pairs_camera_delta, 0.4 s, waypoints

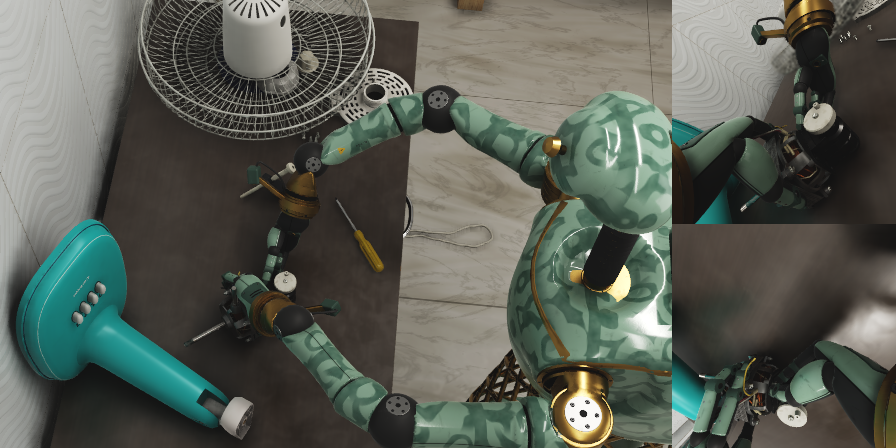R -109 87 1756, -31 88 -35, -4 35 93, 0, tips 13 32 104, 13 48 107, 5 37 58. L -133 128 1735, -15 39 91, 60 77 -23, 71, tips 3 1 103, 19 -84 106, 4 -81 105. Camera 1615, 3 -50 -86

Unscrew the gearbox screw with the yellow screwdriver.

R: position x=+2 y=-2 z=+0 rotation rx=-0.1 ry=-0.1 rz=+0.0 thumb thumb_x=+0 thumb_y=+4 thumb_z=-1 index index_x=+1 index_y=-9 index_z=-3 middle middle_x=+0 middle_y=+0 middle_z=+1 | L: position x=+0 y=+1 z=+4 rotation rx=+0.3 ry=+0.1 rz=+0.2 grip=-15 thumb thumb_x=+11 thumb_y=-48 thumb_z=-10 index index_x=-2 index_y=+31 index_z=+2 middle middle_x=+0 middle_y=+17 middle_z=-1
